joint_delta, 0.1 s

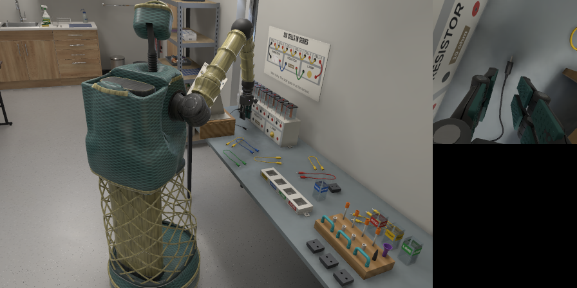R joints 132 4 7 98 -14 -36 129, 778 -195 93, -2 -1 -100, -90 44 1, 32. Torso joints 628. Base. Camera -1166 -967 957, 79 40 -46, 47 -88 5

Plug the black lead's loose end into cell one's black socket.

R499500488517503517541500 B500500500
